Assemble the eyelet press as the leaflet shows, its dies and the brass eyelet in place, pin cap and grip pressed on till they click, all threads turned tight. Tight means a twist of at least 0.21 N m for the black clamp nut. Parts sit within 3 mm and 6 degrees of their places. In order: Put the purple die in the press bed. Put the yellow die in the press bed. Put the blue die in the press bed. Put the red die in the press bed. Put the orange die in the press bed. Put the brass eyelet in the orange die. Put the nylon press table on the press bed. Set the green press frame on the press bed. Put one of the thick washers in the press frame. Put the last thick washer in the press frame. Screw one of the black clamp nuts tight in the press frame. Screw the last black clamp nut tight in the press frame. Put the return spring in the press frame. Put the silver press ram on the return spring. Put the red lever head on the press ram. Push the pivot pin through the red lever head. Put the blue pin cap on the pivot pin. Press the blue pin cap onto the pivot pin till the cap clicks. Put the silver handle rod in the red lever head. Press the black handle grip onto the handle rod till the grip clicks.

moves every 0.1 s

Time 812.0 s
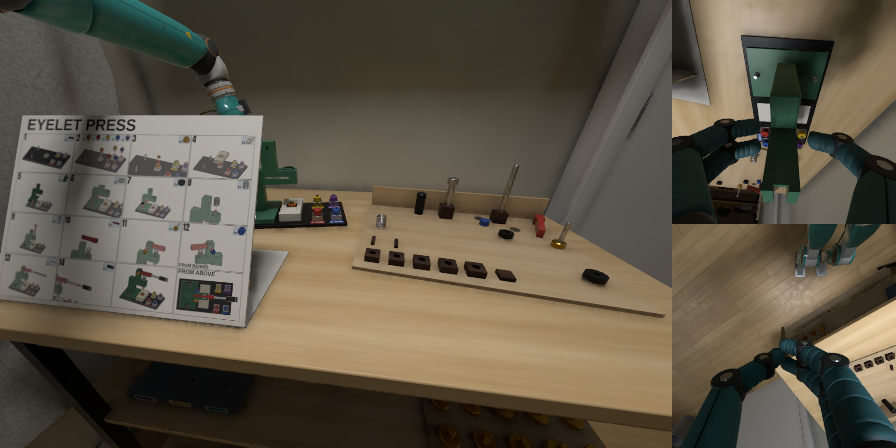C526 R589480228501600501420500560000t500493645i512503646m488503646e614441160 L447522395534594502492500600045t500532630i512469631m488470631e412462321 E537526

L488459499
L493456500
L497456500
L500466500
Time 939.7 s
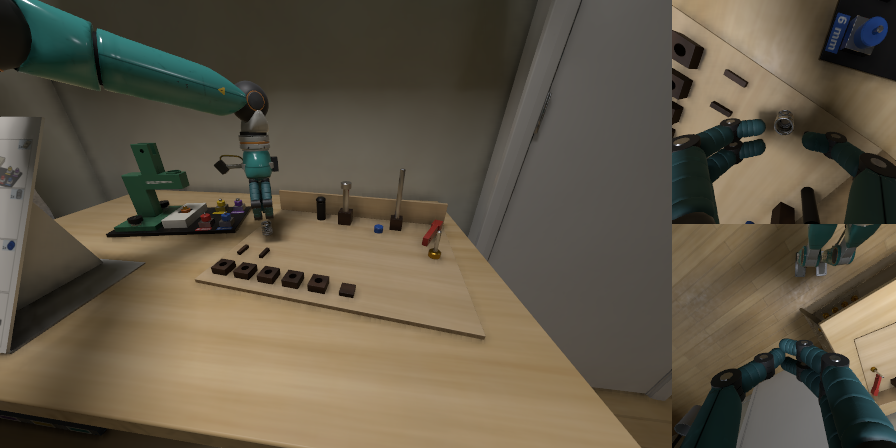C526 R589481227501600501420500560000t500493645i512503646m488503646e614441160 L458551367501600495472505596035t500526629i512474631m488474631e407476318 E537526

hold
hold
L500504500501501499500
L500509500
L499514500
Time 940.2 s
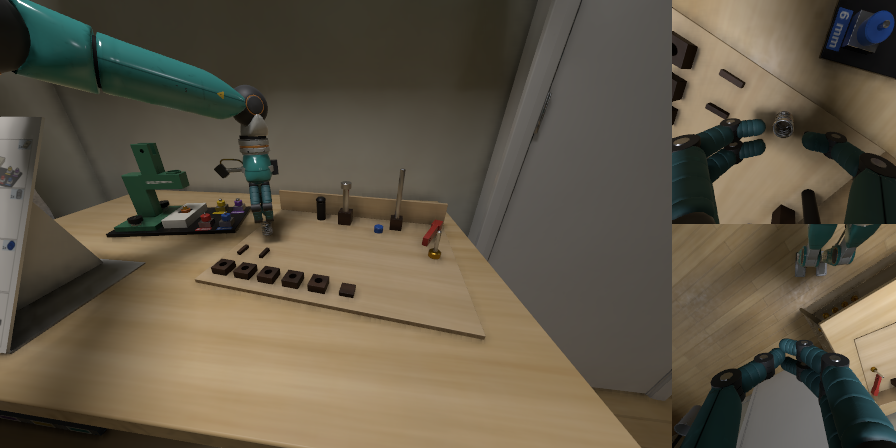C526 R589481227501600501420500560000t500493645i512503646m488503646e614441160 L458553367502600496472505596035t500526629i512474631m488474631e406476318 E537526

L499517499501500500500
L500514499
L500508500
L500504500
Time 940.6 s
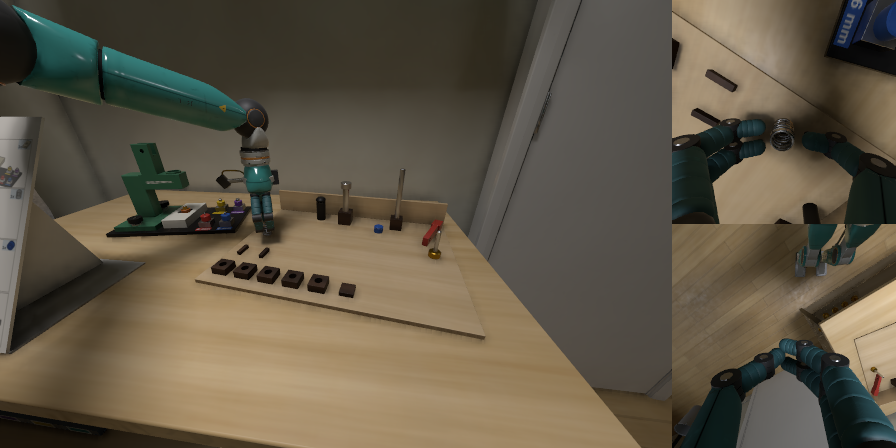C526 R589481227501600501420500560000t500493645i512503646m488503646e614441160 L458558367502600497472504596035t500526629i512474631m488474631e407479318 E537526

hold
hold
Lt500496500i500504500m500505500
Lt500488500i500512500m500512500
Li500512500m500512500
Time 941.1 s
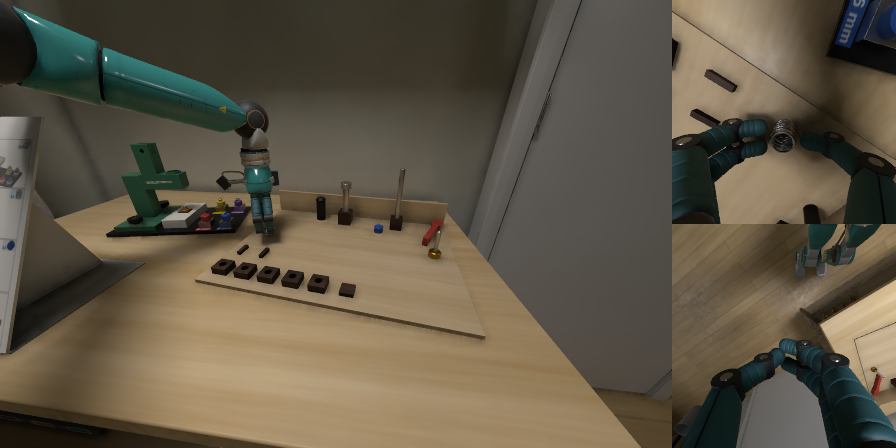C526 R589481227501600501420500560000t500493645i512503646m488503646e614441160 L458558367502600497472504596027t500522629i512478631m488478631e407479318 E537526

Lt500491500i500507500m500506500
Lt500504500i500501500m500501499
Lt500504498i500501498m500502498
Lt500501497i500503498m500504497
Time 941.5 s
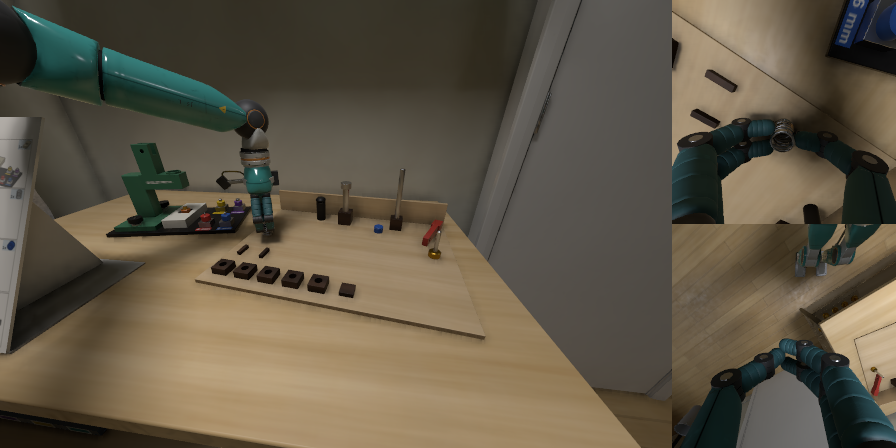C526 R589481227501600501420500560000t500493645i512503646m488503646e614441160 L458558367502600497472504596019t500520630i512484631m488483631e407479318 E537526

Lt500498498i500504498m500505498
hold
Lt500496499i500504499m500505499
Lt500495499i500504499
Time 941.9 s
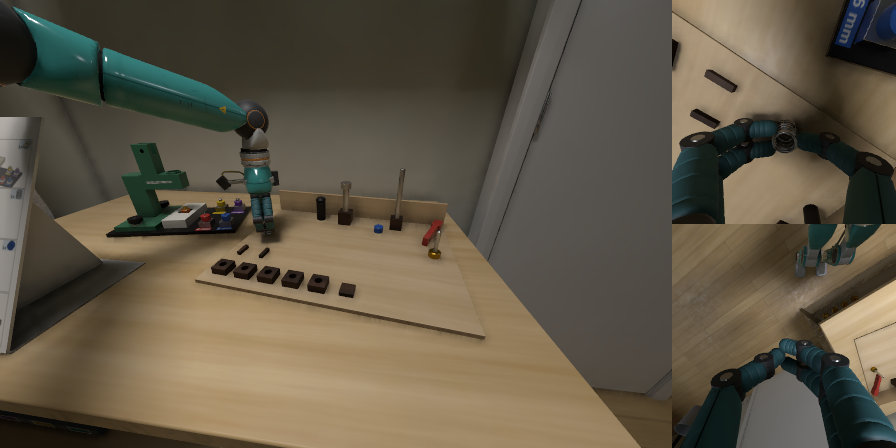C526 R589481227501600501420500560000t500493645i512503646m488503646e614441160 L458558367502600497472504596017t500520628i512486630m488485630e407479318 E537526

hold
Lm500505498
L500498501i500505498
L498491501
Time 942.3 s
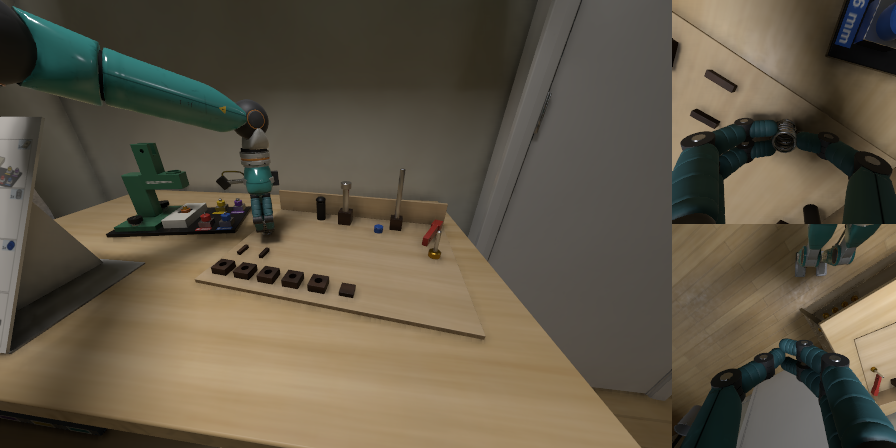C526 R589481227501600501420500560000t500493645i512503646m488503646e614441160 L458558367502600497472504596016t500519629i512486630m488485631e407479318 E537526

L493482503500498500500
L478475508500494500500
L463472513500490500500
L455471516500487500500
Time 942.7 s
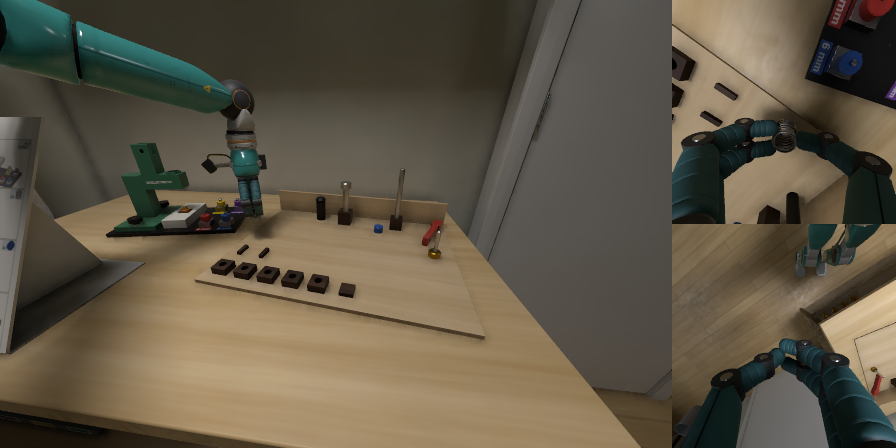C526 R589481227501600501420500560000t500493645i512503646m488503646e614441160 L449548370502600497465504593016t500519629i512486630m488486631e402473316 E537526

L454471516499487500500
L454471516499487500500
L454471516500487500500
L454472516500487500500
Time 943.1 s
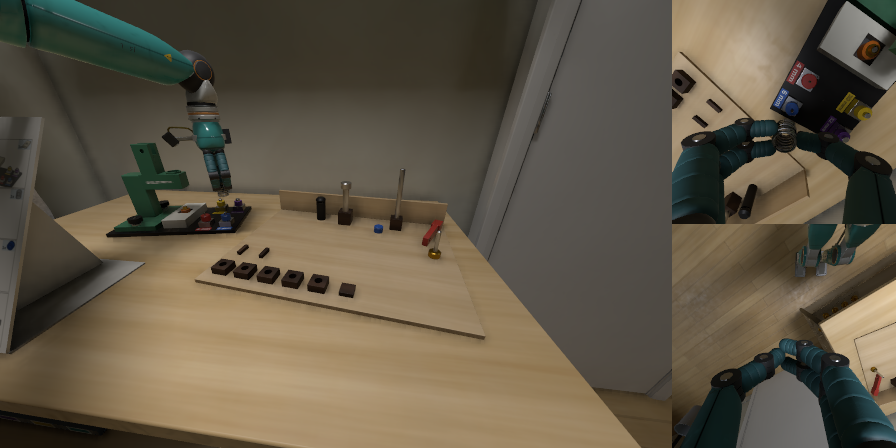C526 R589481227501600501420500560000t500493645i512503646m488503646e614441160 L429536377504600497447505585016t500519629i512486630m488486631e396465312 E537526

L454472516499487501500
L454471516499488501500
L455472516500488501500
L457477516500488501500
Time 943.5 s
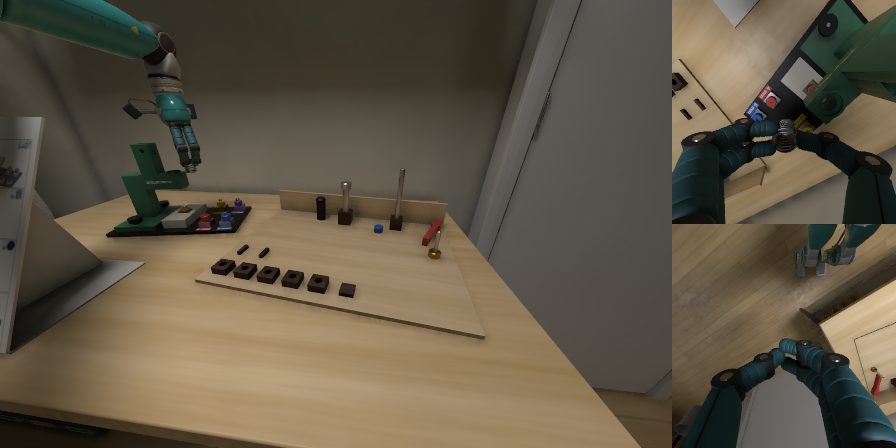C526 R589481227501600501420500560000t500493645i512503646m488503646e614441160 L409524384504600497432505573016t500519629i512486630m488486631e396462312 E537526

L462485514500489500500
L477499508500493500500
L490509504
L498510501
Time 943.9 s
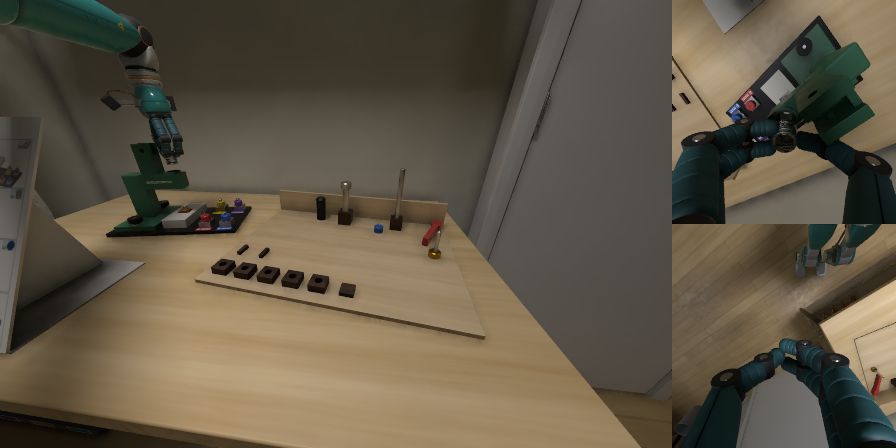C526 R589481227501600501420500560000t500493645i512503646m488503646e614441160 L399522388505600497425506565016t500519629i512486630m488486631e400464315 E537526

L500504500500500501500
L500500500
hold
hold
hold
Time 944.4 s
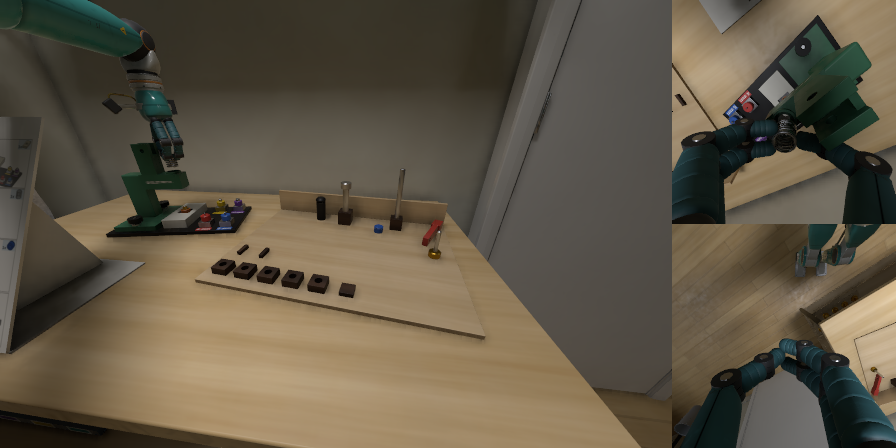C526 R589481227501600501420500560000t500493645i512503646m488503646e614441160 L398523388504600497424505565016t500519629i512486630m488486631e400464315 E537526

L500502499
L499504497501500499500
L499505497
L499505498500500499500
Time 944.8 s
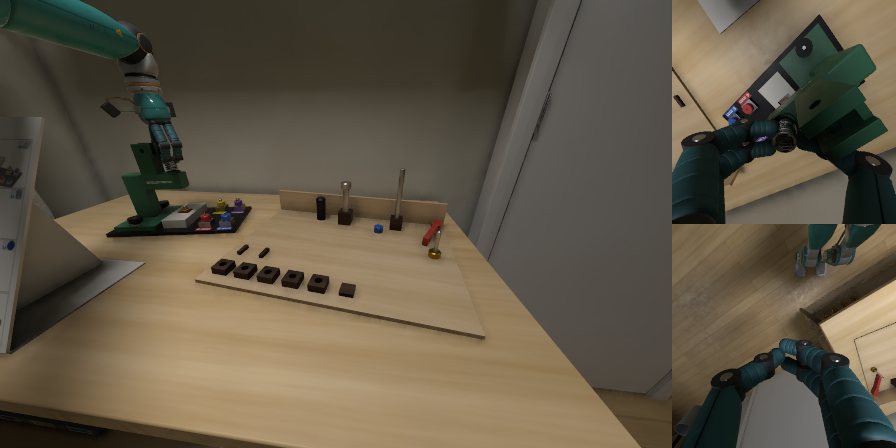C526 R589481227501600501420500560000t500493645i512503646m488503646e614441160 L398524387505600497424505565016t500519629i512486630m488486631e398464314 E537526

L501505500
L500506500
L500505500
L500503500
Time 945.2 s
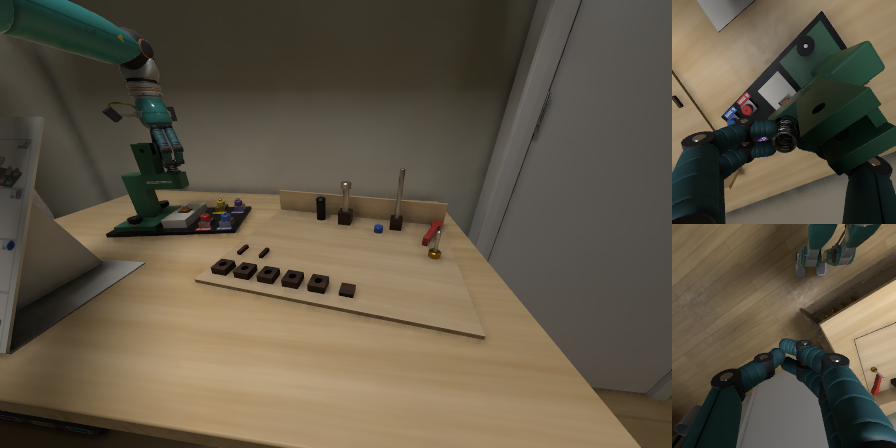C526 R589481227501600501420500560000t500493645i512503646m488503646e614441160 L398526387505600497425506565016t500519629i512486630m488486631e398465314 E537526

L500500500
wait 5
Lt500496499
Lt500499500i500502499m500502499
Lt500501500i500499500m500499500
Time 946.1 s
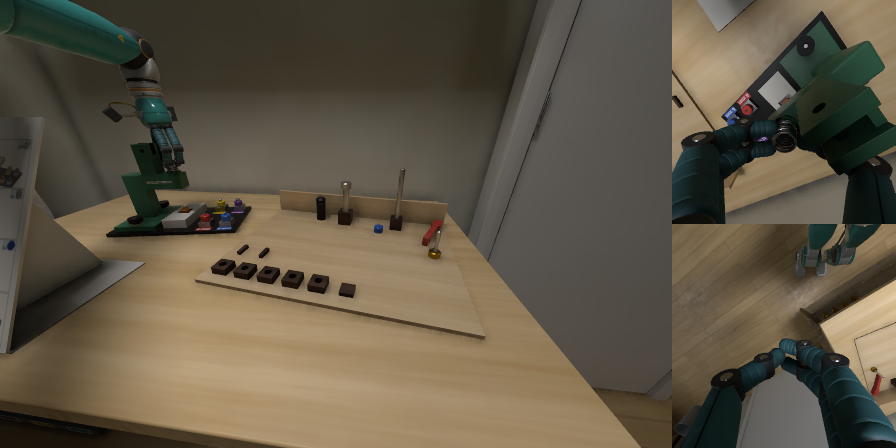C526 R589481227501600501420500560000t500493645i512503646m488503646e614441160 L398526387505600497425506565017t500520629i512486630m488486631e398465314 E537526

Lt500502500i500498500m500498500
Lt500503500i500496500m500496500
Lt500504500i500496500m500496500
Lt500503500i500496500m500496500
Lt500499500i500496500m500497500
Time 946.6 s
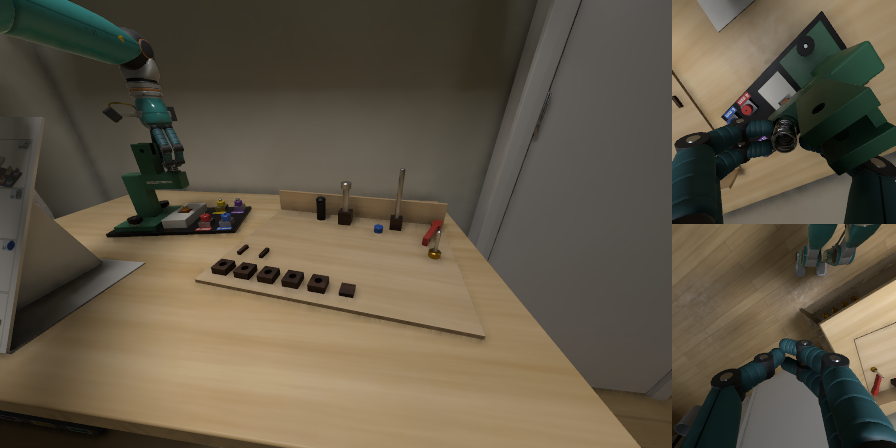C526 R589481227501600501420500560000t500493645i512503646m488503646e614441160 L398526387505600497425506565025t500524629i512482631m488481631e398465314 E537526

hold
Lt500498500
Lt500501500i500498500m500498500
L500493500t500503500i500497500m500497500
L499485500
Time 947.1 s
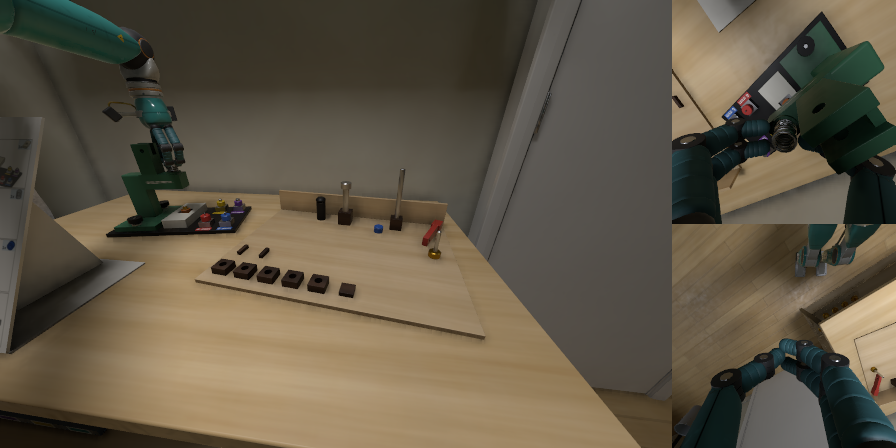C526 R589481227501600501420500560000t500493645i512503646m488503646e614441160 L398525387505600497425506565028t500523629i512478631m488478631e398465314 E537526

L499480501
L499481501
L499488500
L500495500
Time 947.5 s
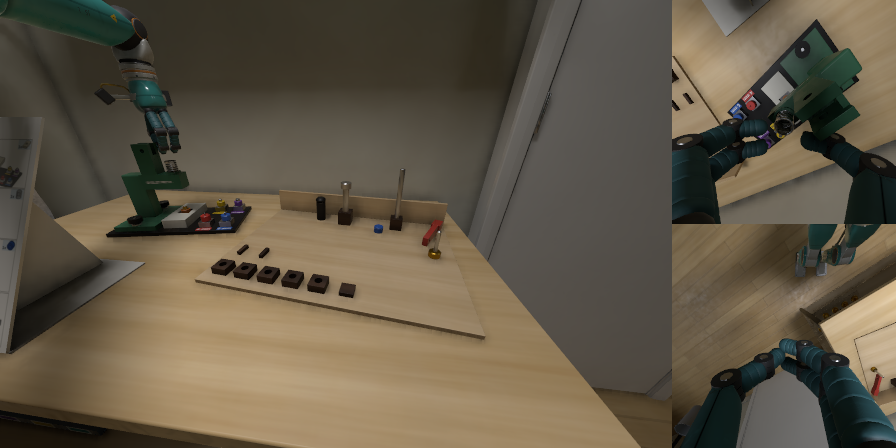C526 R589481227501600501420500560000t500493645i512503646m488503646e614441160 L398518387505600497425506565031t500525629i512476631m488477631e398462314 E537526

hold
hold
hold
L510501500500506500500t500503500i500497500m500497499
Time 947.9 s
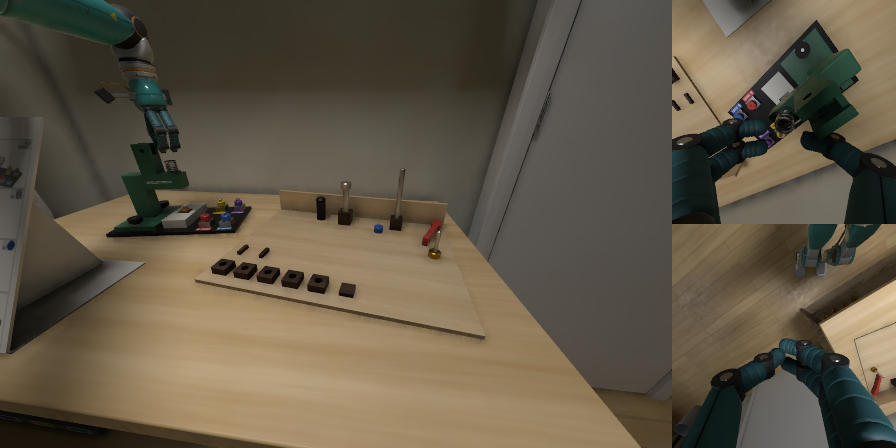C526 R589481227501600501420500560000t500493645i512503646m488503646e614441160 L398518387505600497425506566031t500525629i512476631m488477631e399462314 E537526

L522502499501514500500
L538504499502524500500m500497500
L550504498502532500500
L557505498501536500500
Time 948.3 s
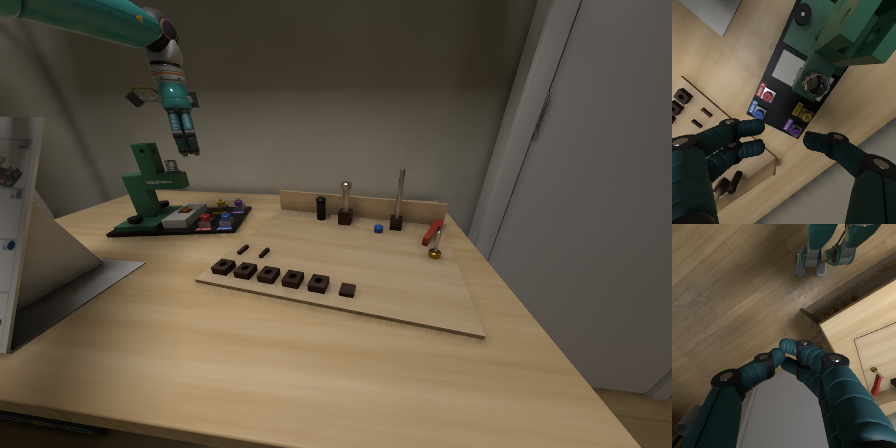C526 R589481227501600501420500560000t500493645i512503646m488503646e614441160 L416519387504600498456504590037t500528629i512473631m488474631e399462314 E537526

L558505498501536500500
L558505498501537500500
L558505497501537500500
L559505497501537500500
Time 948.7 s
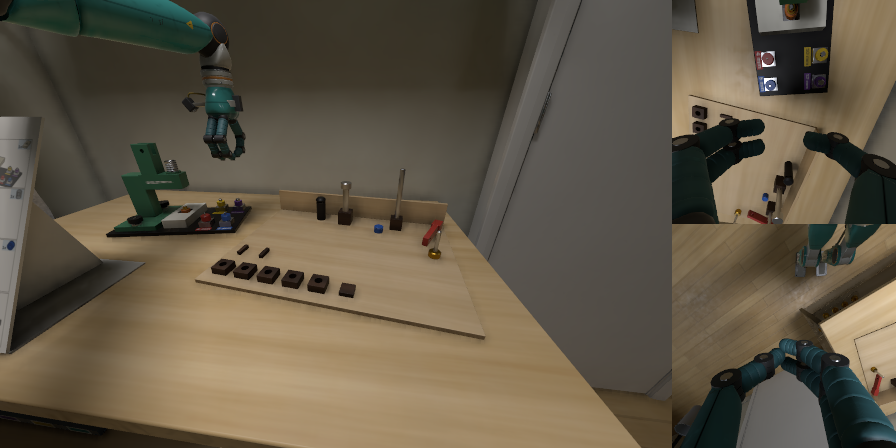C526 R589481227501600501420500560000t500493645i512503646m488503646e614441160 L441522386502600498510502599037t500528629i512473631m488474631e407465319 E537526

L559505498501537500500
L559505498501537500500
L558506498501537501500
L558505498500537501500
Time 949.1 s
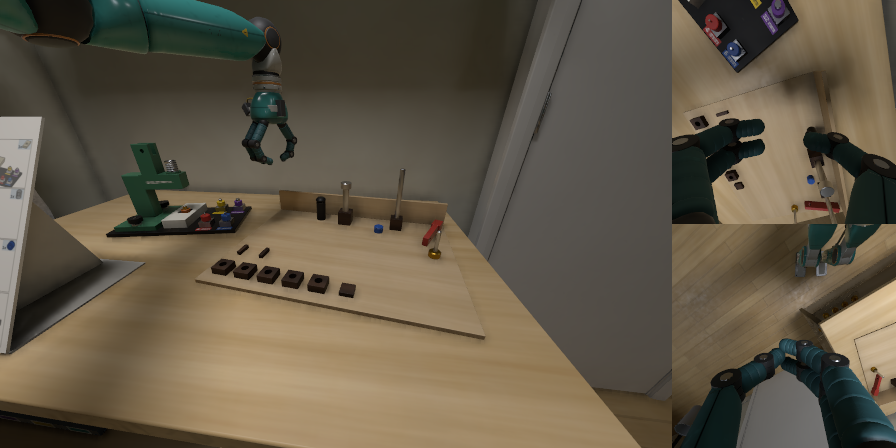C526 R589481227501600501420500560000t500493645i512503646m488503646e614441160 L466524385499600499561501579037t500528629i512473631m488474631e421469324 E537526

L558505498500537500500
L558505498500537500500
L557505497500536501500
L554504497500534501500
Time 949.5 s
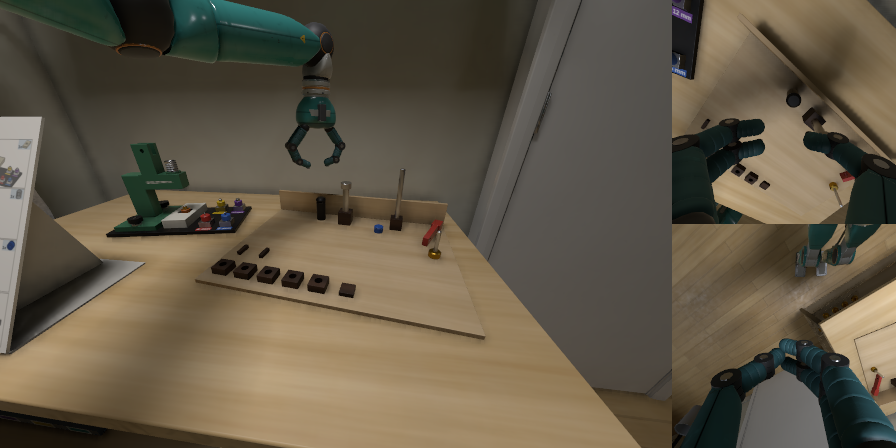C526 R589481227501600501420500560000t500493645i512503646m488503646e614441160 L491526384497600499593503536037t500528629i512473631m488474631e442471327 E537526

L549505498500531500500
L538510499500525500500
L527514500500517500500
L514514500500509500500
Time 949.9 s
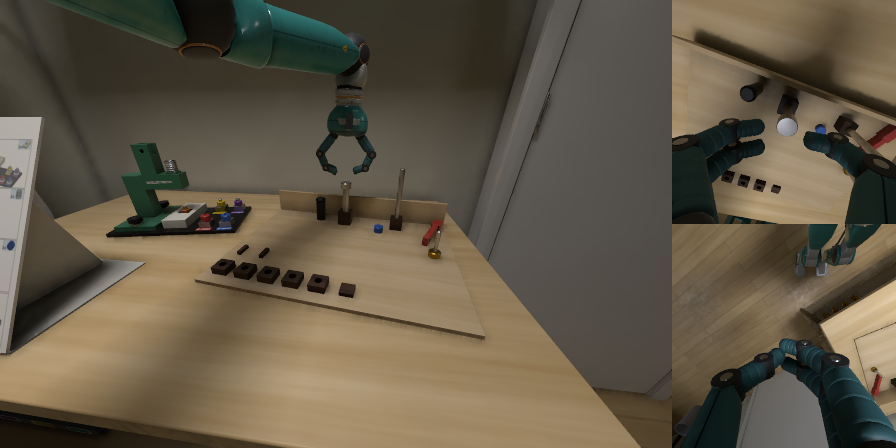C526 R589481227501600501420500560000t500493645i512503646m488503646e614441160 L506530383497600499600503504037t500528629i512473631m488474631e461472325 E537526

L505511500
L500507500501501500500
hold
hold
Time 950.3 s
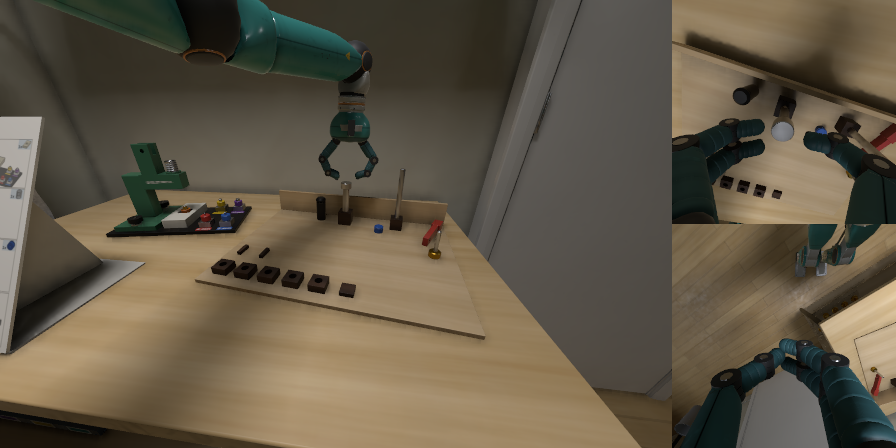C526 R589481227501600501420500560000t500493645i512503646m488503646e614441160 L507533383497600500600503502037t500528629i512473631m488474631e462473325 E537526

hold
hold
L499503500
L499507499
L499511499
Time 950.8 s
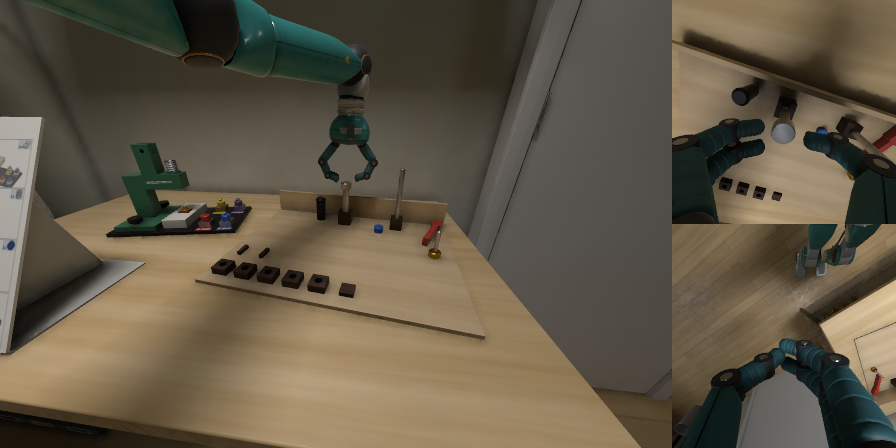C526 R589481227501600501420500560000t500493645i512503646m488503646e614441160 L506535383497600500600503502037t500528629i512473631m488474631e462474325 E537526

L499513499
L499511499
L500507499
L500503500
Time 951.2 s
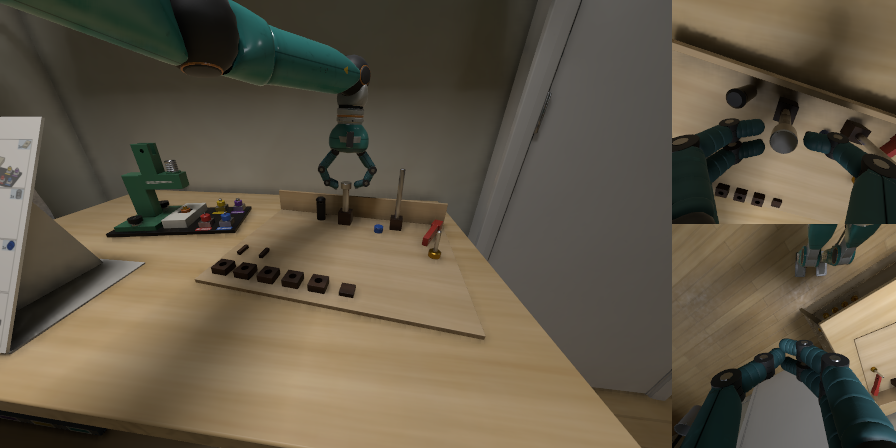C526 R589481227501600501420500560000t500493645i512503646m488503646e614441160 L506539383497600500600503502037t500528629i512473631m488474631e461476325 E537526

hold
hold
Lt500494500i500504500m500504500
Lt500487500i500512500m500512500
Li500512500m500512500
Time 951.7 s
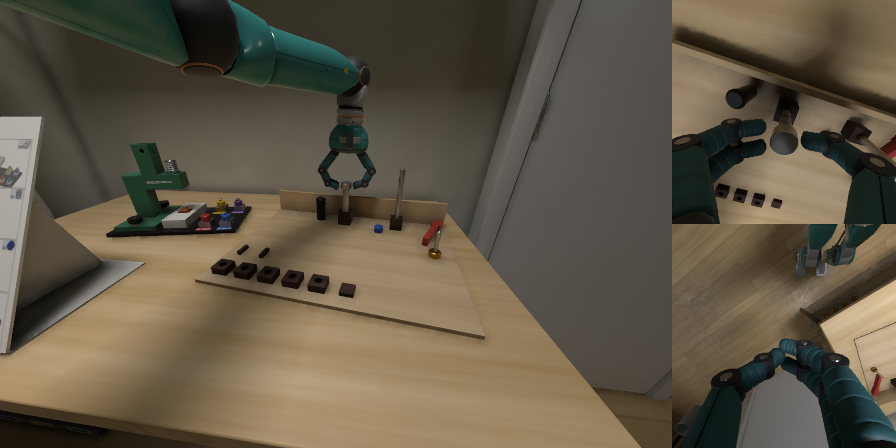C526 R589481227501600501420500560000t500493645i512503646m488503646e614441160 L506539383497600500600503502029t500523629i512477631m488477631e461477324 E537526

Lt500500499i500500499m500500499
Lt500501498i500499498m500500498
Lt500497497i500501497m500502497
Lt500495498i500504498m500505498
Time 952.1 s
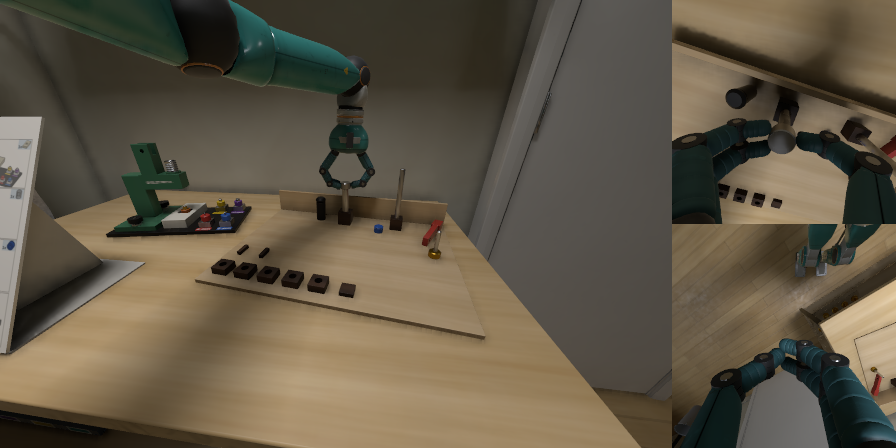C526 R589481227501600501420500560000t500493645i512503646m488503646e614441160 L506539383497600500600503502022t500519628i512480629m488481630e461477324 E537526

Lt500497500i500503500m500502500
Li500503500m500502500
Lt500497499
Lt500496498i500504499m500504499
L500499500
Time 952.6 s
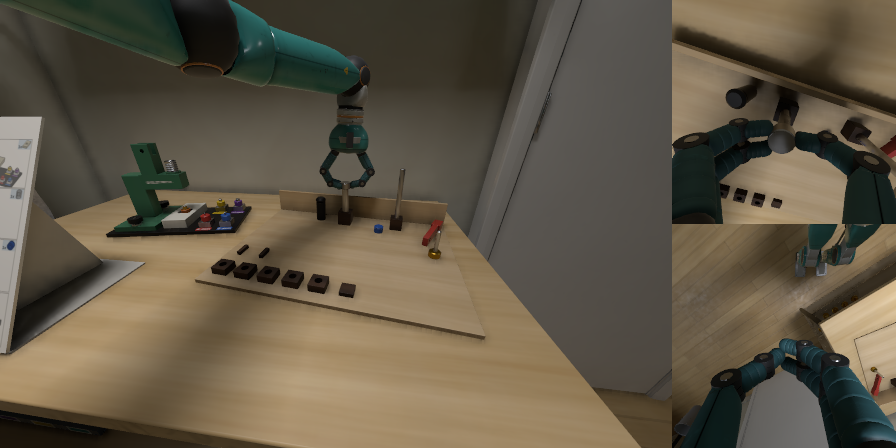C526 R589481227501600501420500560000t500493645i512503646m488503646e614441160 L506539383497600500600503502019t500518628i512482630m488482630e461477325 E537526

L500493500
L499484500
L499471500t500495498i500505498m500504498
L498462500500499500500t500494498m500505498
